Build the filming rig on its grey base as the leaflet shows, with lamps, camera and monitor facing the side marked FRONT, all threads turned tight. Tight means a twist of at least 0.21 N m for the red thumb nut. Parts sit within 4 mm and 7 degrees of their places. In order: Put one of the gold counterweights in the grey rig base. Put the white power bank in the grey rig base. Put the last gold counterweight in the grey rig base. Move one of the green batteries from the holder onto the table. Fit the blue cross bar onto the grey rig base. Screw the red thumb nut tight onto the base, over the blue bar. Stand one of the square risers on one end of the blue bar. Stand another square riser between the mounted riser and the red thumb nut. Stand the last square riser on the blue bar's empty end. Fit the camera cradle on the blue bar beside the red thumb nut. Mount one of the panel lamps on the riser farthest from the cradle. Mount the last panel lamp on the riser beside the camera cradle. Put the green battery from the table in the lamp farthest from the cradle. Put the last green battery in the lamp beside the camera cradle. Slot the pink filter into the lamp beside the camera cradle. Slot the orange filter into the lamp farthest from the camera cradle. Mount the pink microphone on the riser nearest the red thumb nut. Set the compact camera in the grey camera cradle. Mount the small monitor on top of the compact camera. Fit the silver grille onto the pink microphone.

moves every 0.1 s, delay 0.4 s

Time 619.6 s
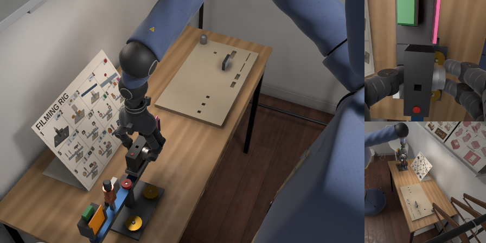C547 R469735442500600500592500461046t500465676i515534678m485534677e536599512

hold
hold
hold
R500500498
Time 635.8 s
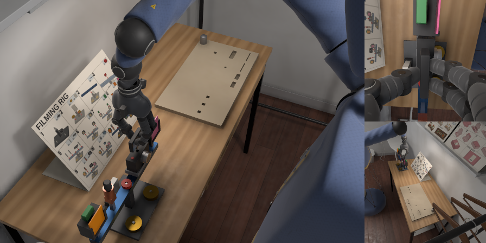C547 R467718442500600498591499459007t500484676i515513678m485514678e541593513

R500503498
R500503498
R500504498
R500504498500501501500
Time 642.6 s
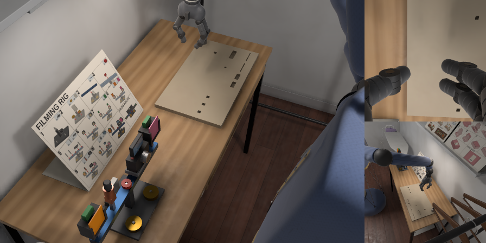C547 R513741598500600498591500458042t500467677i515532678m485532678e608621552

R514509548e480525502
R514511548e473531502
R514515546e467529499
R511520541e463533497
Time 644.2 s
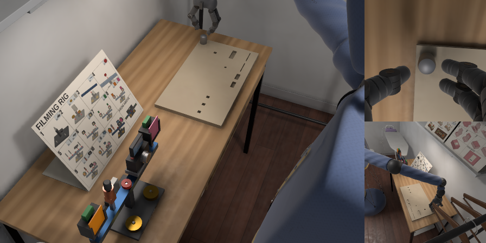C547 R526760644500600500591500459042t500467677i515532678m485532678e587647553

R501501497
R501506497
R501513497
R501518497
R501520497
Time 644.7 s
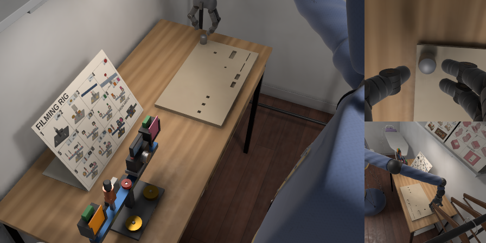C547 R526761644499600500591500459042t500467677i515532678m485532678e587647553

R500519498
R500514498
R500508497
hold
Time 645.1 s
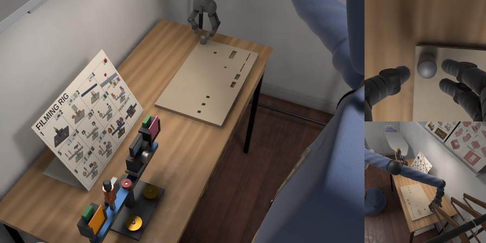C547 R526768643500600500591500459042t500467677i515532678m485532678e585652553

R501499497
hold
Rt500505500i500495500m500496500
Rt500513500i500488500m500488500
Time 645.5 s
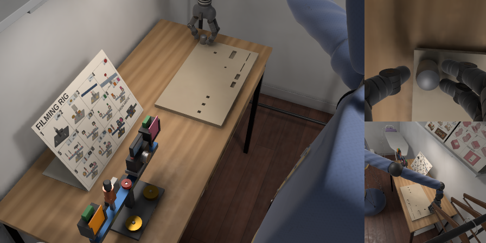C547 R526774644500600500591500459042t500467677i515532678m485532678e584655553

Ri500488500
Rt500506500i500494500m500495500
Rt500504498i500497499m500498499
Rt500511495i500492497m500493497
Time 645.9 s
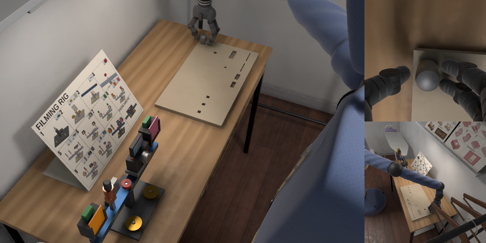C547 R526774644500600500591500459038t500470677i515530678m485530678e585655553

Rt500518493i500487495m500487496
Rt500520492i500485494m500485495
Ri500485494m500485495
hold
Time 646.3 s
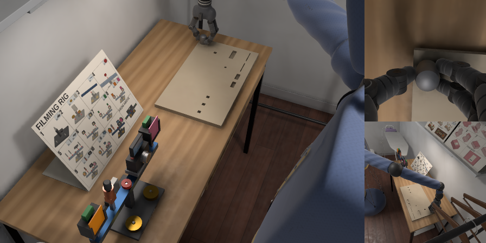C547 R526774644500600500591500459025t500476677i515524679m485524678e585655553

Ri500485495
hold
hold
hold
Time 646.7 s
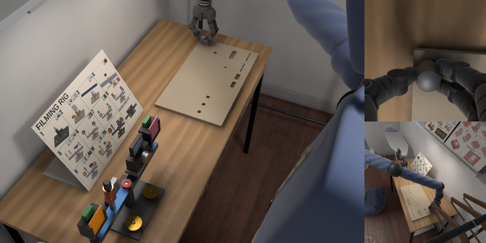C547 R526774644500600500591500459022t500478676i515523678m485523678e585655553

hold
R502497497
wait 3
R500492496
R498485491
R491481478
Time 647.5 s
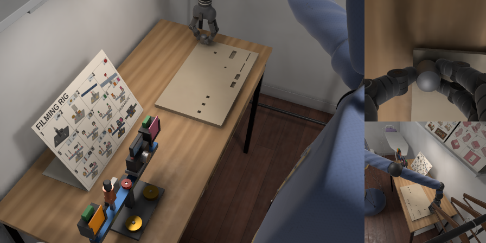C547 R526774643499600500591500459022t500478676i515523678m485523678e585655553

R484481463
R478482455
R476483453
R475485452
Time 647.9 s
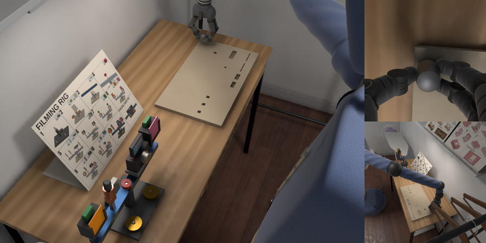C547 R524769639499600500591501459022t500478676i515523678m485523678e590650554

R475485452499499500500e498492499
R475486452e494492498
R474485452e492491497
R475485452e490493497
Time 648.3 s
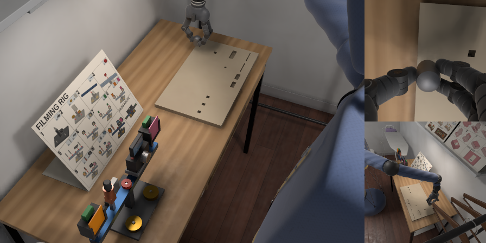C547 R515763622500600501591501459022t500478676i515523678m485523678e598642555

R475484452e489497498
R475485452e486496497
R475486453
R475486453
